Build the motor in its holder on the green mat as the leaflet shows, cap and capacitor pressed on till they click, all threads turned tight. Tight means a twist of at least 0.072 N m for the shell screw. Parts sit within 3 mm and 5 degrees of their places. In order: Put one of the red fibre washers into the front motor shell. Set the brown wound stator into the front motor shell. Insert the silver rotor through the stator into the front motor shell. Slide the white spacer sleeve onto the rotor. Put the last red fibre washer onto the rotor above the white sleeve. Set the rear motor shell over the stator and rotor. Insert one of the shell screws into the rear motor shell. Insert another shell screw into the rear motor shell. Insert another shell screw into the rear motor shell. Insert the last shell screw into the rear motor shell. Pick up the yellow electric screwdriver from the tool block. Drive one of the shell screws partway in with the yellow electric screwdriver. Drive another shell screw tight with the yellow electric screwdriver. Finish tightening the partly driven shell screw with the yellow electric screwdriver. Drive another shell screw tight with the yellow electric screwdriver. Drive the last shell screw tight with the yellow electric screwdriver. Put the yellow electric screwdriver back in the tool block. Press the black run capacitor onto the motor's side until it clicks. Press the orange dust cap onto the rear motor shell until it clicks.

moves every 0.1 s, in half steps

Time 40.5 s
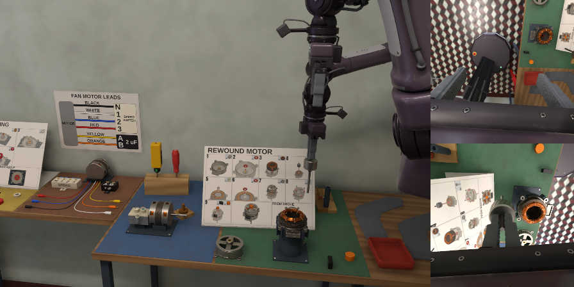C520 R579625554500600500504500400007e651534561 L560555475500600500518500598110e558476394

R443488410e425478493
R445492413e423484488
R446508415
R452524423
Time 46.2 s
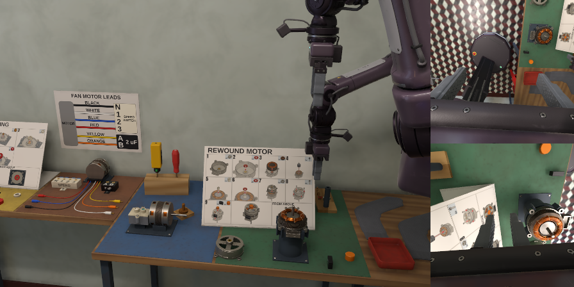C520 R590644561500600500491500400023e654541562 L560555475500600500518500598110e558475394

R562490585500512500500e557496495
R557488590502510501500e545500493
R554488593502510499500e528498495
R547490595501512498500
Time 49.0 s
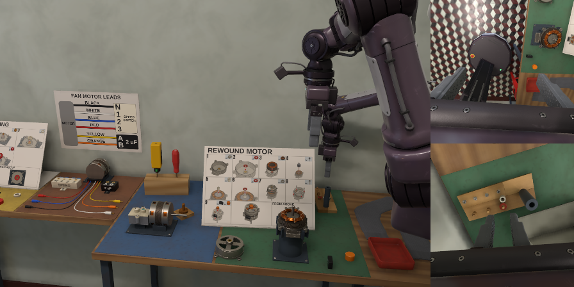C520 R615670617500600500470500405023e656567562 L560580475500600500518500598110e557498394

R501538496e492542500 L501540496e500540506
R501536496e494542500 L501538496e500540506
R501536496e494542500 L501538496e500540506
R501536496e492542500 L501538496e500540506
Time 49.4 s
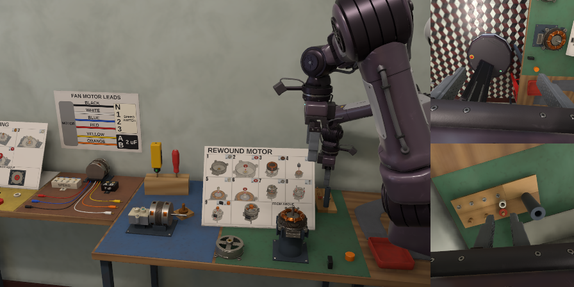C520 R615679617500600500470500405023e656576562 L560589475500600500518500598110e557507394

R501536496e492542500 L501536496e500540506
R501536498e492542500 L501538496e500540506
R501530498e494540500 L501534496e505538505
R501520496e496534501 L499522496e507534504
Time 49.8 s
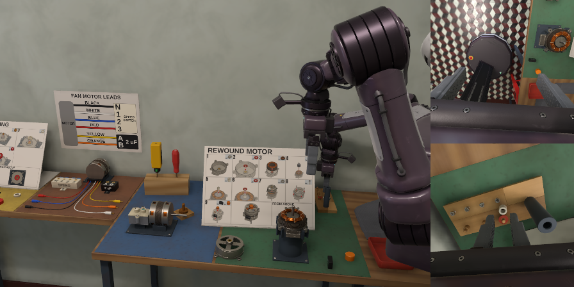C520 R615686617500600500470500405023e656584562 L560596475500600500518500598110e557516394

R501508496 L501510496e505518505
hold
hold
hold
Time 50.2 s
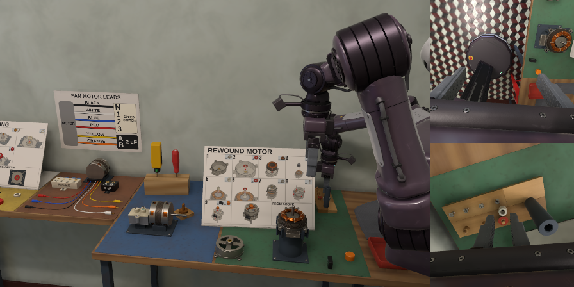C520 R615687617500600500470500405023e656586562 L560597475500600500518500598110e558518394

hold
R501508496
R502516494
R501510496
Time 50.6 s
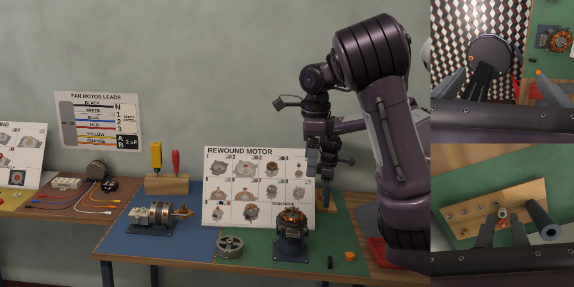C520 R615689616500600500470500405023e656587562 L560597475500600500518500598110e558518394

hold
R501498496
hold
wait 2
R501512496
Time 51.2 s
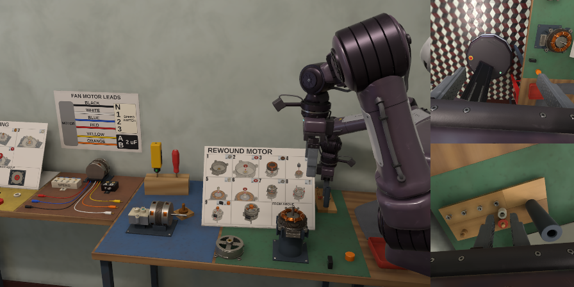C520 R615690616500600500470500405023e656587562 L560597475500600500518500598110e558518394

R501526496
R501524496
R501516498
R501506498500498500500
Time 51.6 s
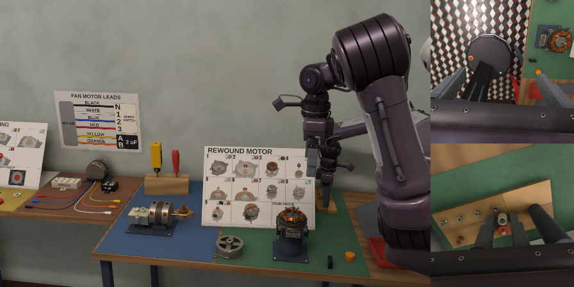C520 R615695616500600500470500405023e654590562 L560597475500600500518500598110e558518394

hold
hold
R501498496500500500496
hold
hold
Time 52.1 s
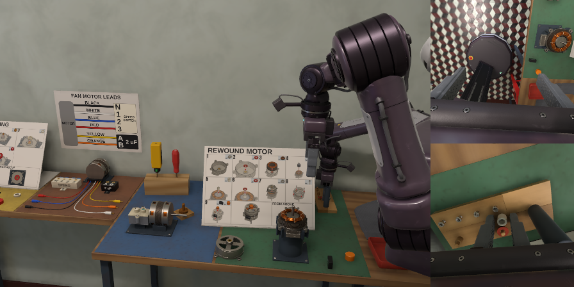C520 R615695616500600499471499404021e654590562 L560597475500600500518500598110e558518394

R501496498502500501496
hold
R501496496500502500496
hold
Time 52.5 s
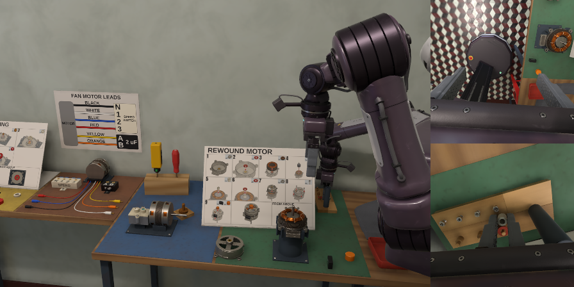C520 R615695616500600500470500405014e654590562 L560597475500600500518500598110e558518394

R501498496500500500496
hold
hold
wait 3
R501474498
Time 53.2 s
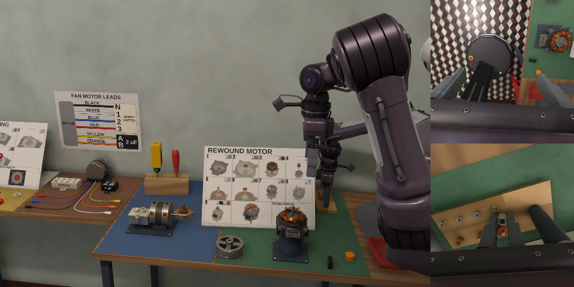C520 R615695616500600500470500405014e654590562 L560597475500600500518500598110e558518394

R501446498
R500418494
R501402488
R503396474501496498500
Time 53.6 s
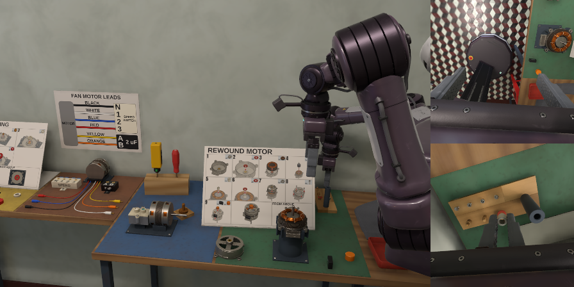C520 R615676615500600500470500404014e660584561 L560597475500600500518500598110e558518394

R503404457501494498500
R498430429498492499500
R490456406498488499500
R473470400498484499500
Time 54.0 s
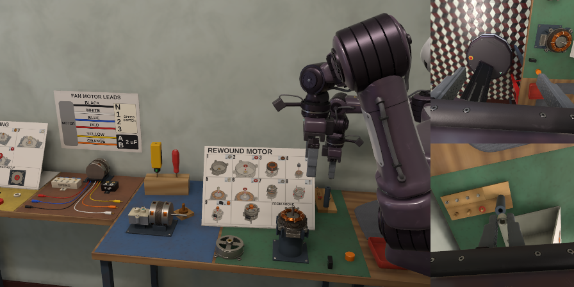C520 R613662599500600501478501402014e672581559 L560597475500600500518500598110e558518394

R456476401498484499500e501486498
R443478404498484499500e485476502
R438476407500484500500e472474505
R437478409500484500500e463476507
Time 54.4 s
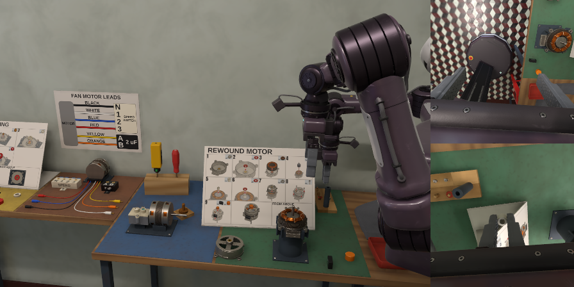C520 R603658581500600501489501401014e671577558 L560597475500600500518500598110e558518394

R437476411498482499500e455470507
R437476411498482499500e443462503
R434476412498484499500e440454501
R434476412499484502500e435460497
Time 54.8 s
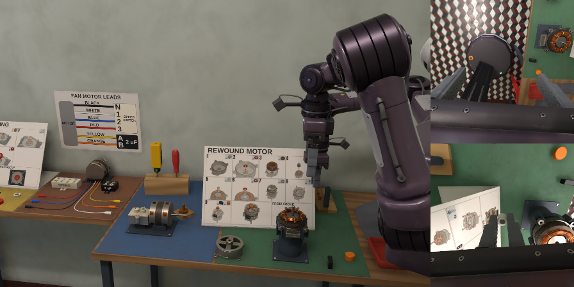C520 R586652560501600500503500400014e659569559 L560597475500600500518500598110e558518394

R434476412499484502500e432458492
R436478413498484499500e425460488
R436482413498484499500e421466485
R438492413500484500500e420476483
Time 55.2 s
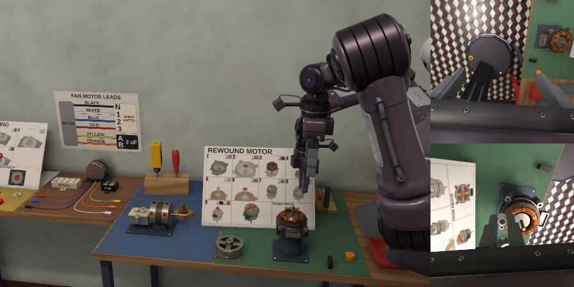C520 R572649541501600500516500401014e643560557 L560597475500600500518500598110e558518394

R444502421500486500500e424486482
R463518447499490502500
R482530474
R496522491
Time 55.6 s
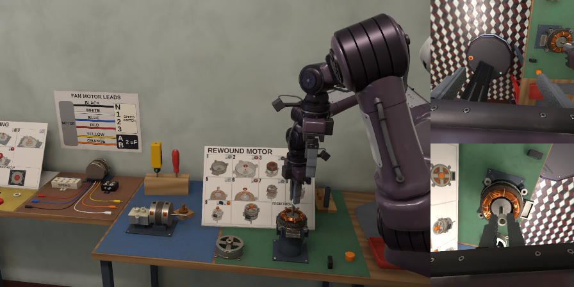C520 R565653531500600500522500402014e631560554 L559597475500600500518500598110e558518394

hold
hold
hold
R499498498
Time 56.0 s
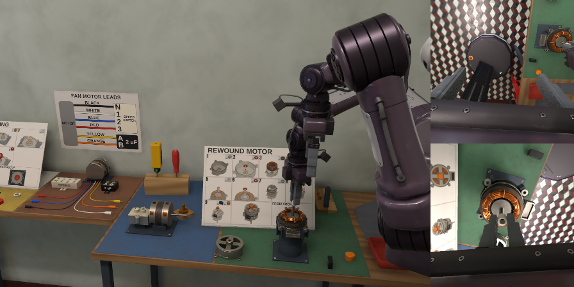C520 R565653532500600500522500402014e631560554 L560597475500600500518500598110e558518394

R498502499
R498508499
R500510500
R500510500
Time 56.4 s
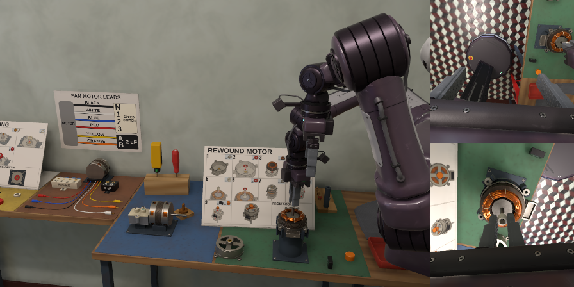C520 R564655532500600500522500402014e631561554 L560597475500600500518500598110e558518394

R501510498
R501510498
R502508499
R502508499
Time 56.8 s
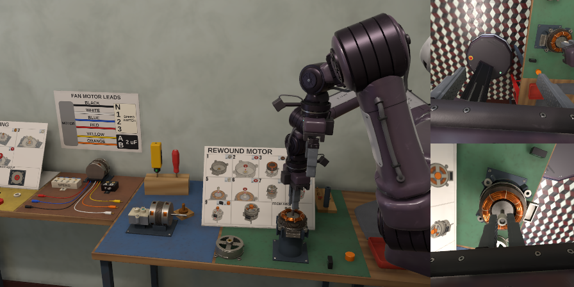C520 R564658532500600500522500402014e630562555 L560597475500600500518500598110e558518394

R501510496
R501510496
R501510498
R501510498
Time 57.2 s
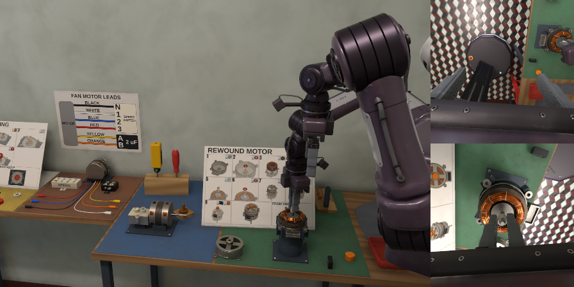C520 R564660532500600500522500402014e629564555 L560597475500600500518500598110e558518394

R501510498
R501508498
R501508498
R501510498
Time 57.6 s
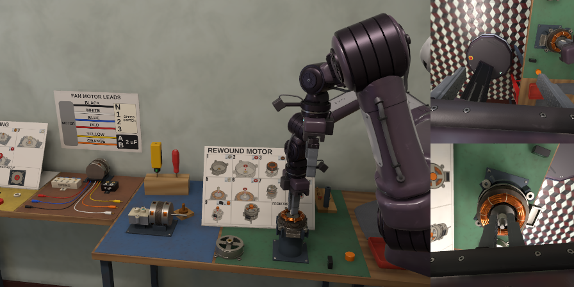C520 R564663532500600500522500402014e629565555 L560597475500600500518500598110e558518394

R503508497
hold
R501498498500500500510
R501498498500500500507
